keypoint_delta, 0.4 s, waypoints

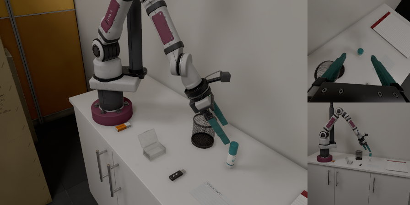R 212 452 590, 57 82 -11, -18 0 -98, 80. Camera 588, 0 52 86, 100 0 0

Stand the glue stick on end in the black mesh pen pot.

R532550487496499472506500527
